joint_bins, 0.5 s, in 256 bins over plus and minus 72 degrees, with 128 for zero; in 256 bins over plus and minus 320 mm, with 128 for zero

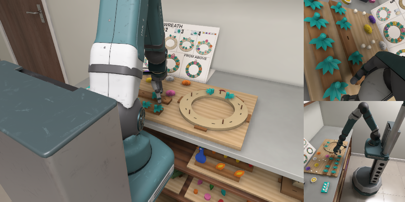R joints -19 26 127 3 -16, 470 146 85, -15 -22 -96, 83 51 -24, 15, tips 15 26 124, 15 68 126, 7 44 74. Torso joints 642. Base. Camera -195 -259 595, 69 46 -56, 54 -84 -3

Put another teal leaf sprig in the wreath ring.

128 129 128 127 128 39 128 128 128 128 128 128 128 128 128 128 128 128 128
